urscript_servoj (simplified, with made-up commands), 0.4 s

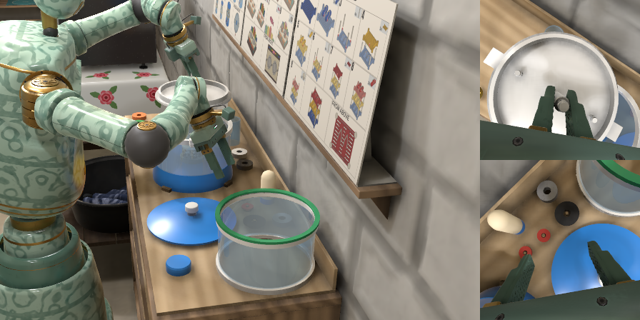R joints 97 53 -84 123 104 -120 -41, 512 -263 148, 37 -23 -90, -52 -86 0, 72. L joints 118 25 -83 112 133 -133 -27, 493 96 278, 39 15 -91, 35 -94 -1, 15. Torso joints 241. Base. Camera 222 -1633 848, 21 87 -44, 97 -23 2
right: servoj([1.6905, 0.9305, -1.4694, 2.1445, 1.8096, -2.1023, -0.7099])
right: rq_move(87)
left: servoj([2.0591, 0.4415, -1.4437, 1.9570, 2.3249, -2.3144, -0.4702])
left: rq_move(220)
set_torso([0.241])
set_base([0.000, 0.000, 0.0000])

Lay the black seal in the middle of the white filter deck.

right: servoj([1.4961, 0.9316, -1.4677, 1.9147, 1.4668, -1.8889, -0.8702])
left: servoj([2.0782, 0.1642, -1.4717, 1.8135, 2.3306, -2.2976, -0.3494])
left: rq_move(254)
set_torso([0.242])
